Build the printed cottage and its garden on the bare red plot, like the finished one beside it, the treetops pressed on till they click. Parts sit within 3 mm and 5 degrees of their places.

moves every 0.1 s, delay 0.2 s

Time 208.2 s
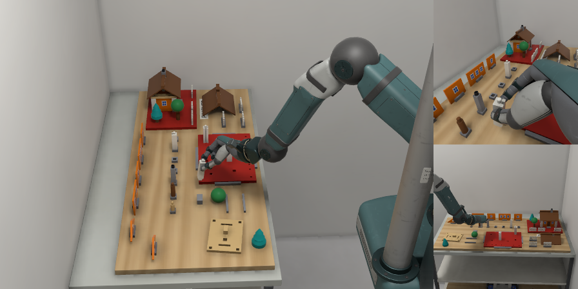C536 R491748576426567493486495599005t516532625i516559626m506544570e572641521

R508502561501508500500
R507514544500506500500
R505524525
R503520511
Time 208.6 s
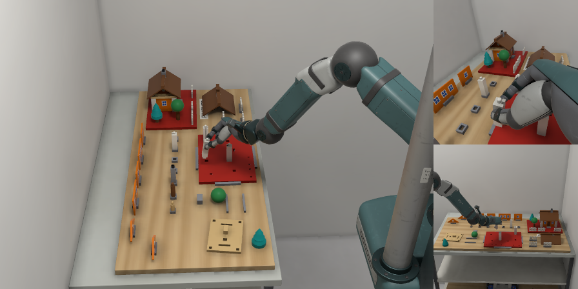C536 R494749600426568501497495600005t516532625i516559626m506544570e575648530

hold
hold
hold
R500500500500500500500
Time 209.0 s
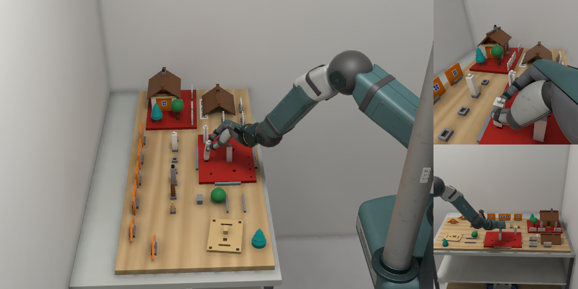C536 R494756605426568503499495600005t516532625i516559626m506544570e574655534

hold
R500501500
R501502500
R501504500501500500500
R501505500
R498505500500500500500
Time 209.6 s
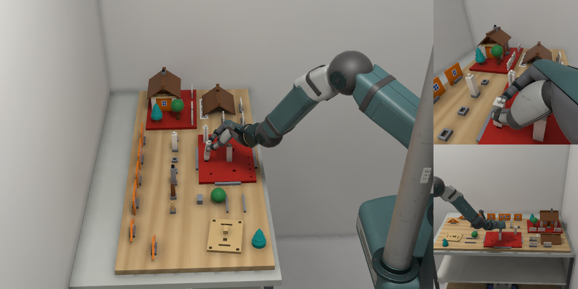C536 R494756605426568503499495600005t516532625i516559626m506544570e574656534

R495503500
R494501500
R496499500500500500500
R499499500
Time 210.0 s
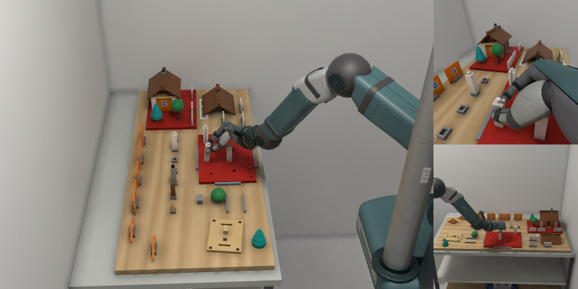C536 R494758605426568503499494600005t516532625i516559626m506544570e573658535

hold
hold
R500502500
R500504500
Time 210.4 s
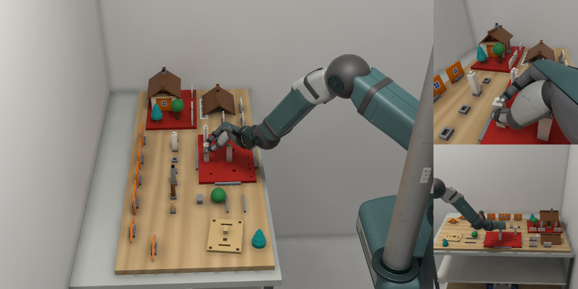C536 R493758605426568502498495600005t516532625i516559626m506544570e573658535

R500504500
hold
hold
hold
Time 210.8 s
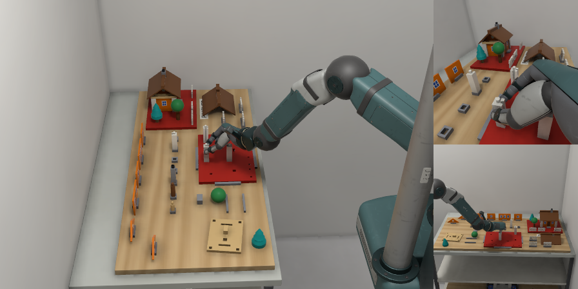C536 R493759605426568502498495600005t516532625i516559626m506544570e573659535

hold
Rt500502499i500498499
R500499500t499500500i500500501
Rt500498500i500502500
R500499500t500496500i500504500
R500499500t500493500i499509499m500500501
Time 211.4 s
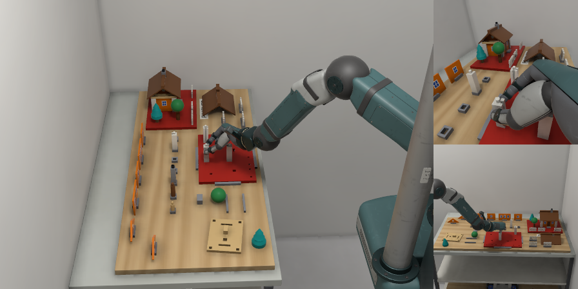C536 R493759605426568502498495600006t516531625i516560627m506544570e573659535

R500495500t500495500i499508499m500500502
R500480500t499499500i499505500m500500502
R497466502500500500500t500501500i500501500m500500502
R483467511499499500500m500500502
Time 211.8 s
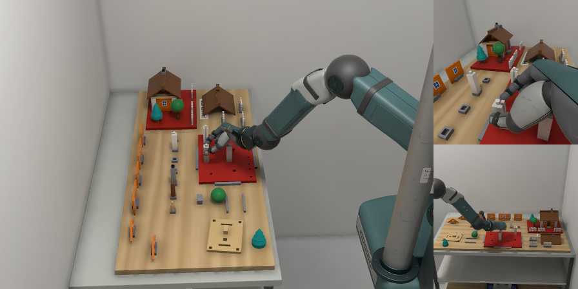C536 R493757605426568502498495600015t515525625i515567625m506544572e573658535

R466479522498499499500
R453491530497499498500
R450499532497499498500m500500501
R459511527498499498500
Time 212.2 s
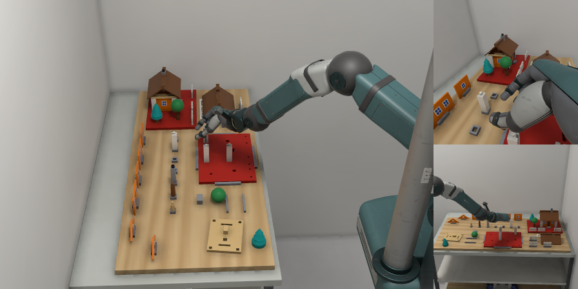C536 R484746611427568501497496600015t515526625i516568626m506544573e573655534

R470524521499499499500
R484530512
R495529505
R500519501
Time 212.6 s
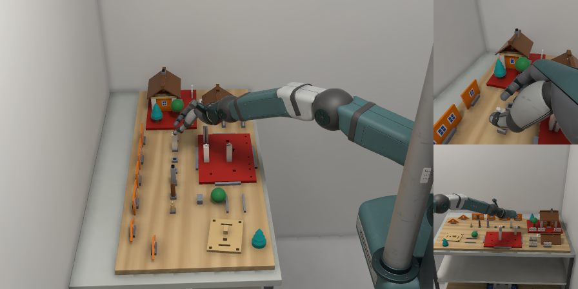C536 R468752620429570497496500600014t515526625i516568626m506544574e568681536

R501509501
hold
hold
Rt500504500i500496500
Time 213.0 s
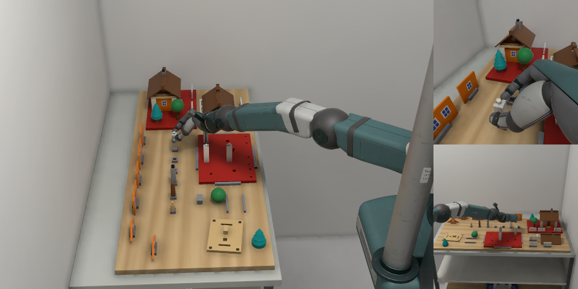C536 R467758621428570497496499600014t515526625i516568626m506544574e568694536

Rt500506500i500495500
Ri500495500
Rt500505500i500494500
Rt500505500i500494500
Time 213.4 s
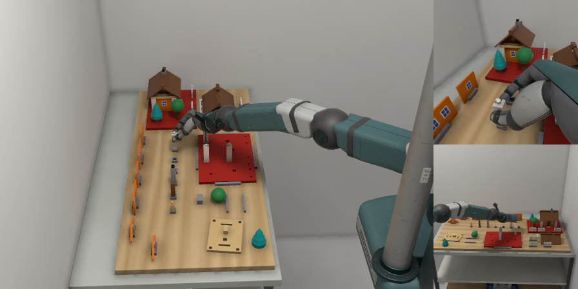C536 R467758621428570497496499600009t515530625i516564626m506544574e568694536

Ri500494500
Rt500503499i501496499m500500499
Rm500500497
hold
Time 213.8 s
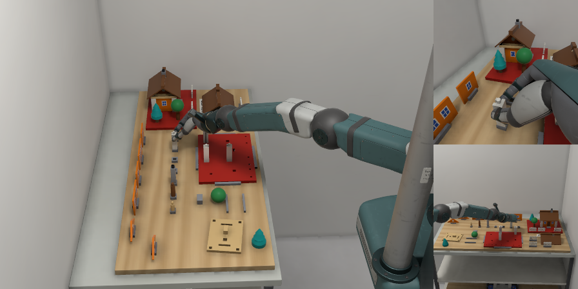C536 R467758621428570497496499600004t515533625i515560626m506544574e568694536

R500492500m500500497
R501480500i500497499m500500498
R506462500500501501500
R514448501500503502500
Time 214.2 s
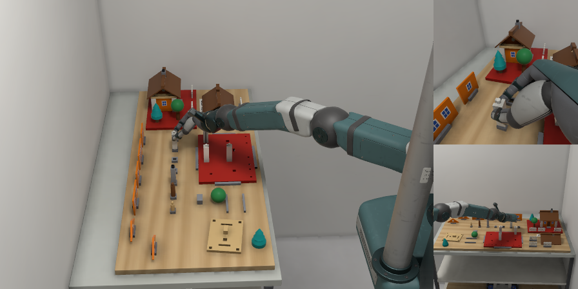C536 R467757621428570497496499600004t515532625i516560626m506544571e568693536

R532455502500506506500
R552474503500509509500
R566493503500512512500
R569500503501512513500
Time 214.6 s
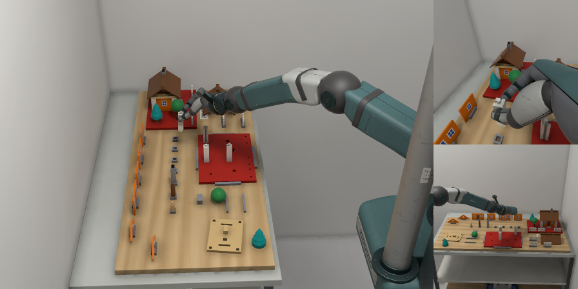C536 R476739622424565502502499600004t515532625i516560626m506544570e570669536

R565512503501511512500
R557524503501510510500
R538540503501507507500
R516548502
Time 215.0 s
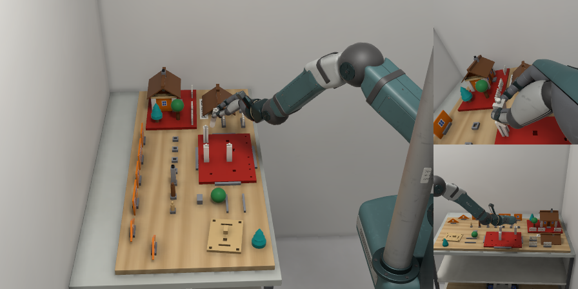C536 R503740623416551516518499598004t515532625i516560626m506544570e580653538

R503538500
R501517500
hold
hold
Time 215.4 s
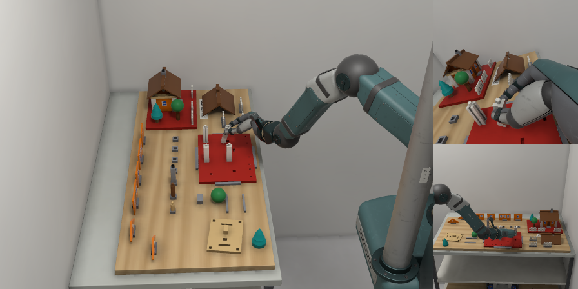C536 R509755624414547520522499597004t515532625i516560626m506544570e580662543

R500502500500500501500
R501504500
R501504499499499497500
R500502500498498492500
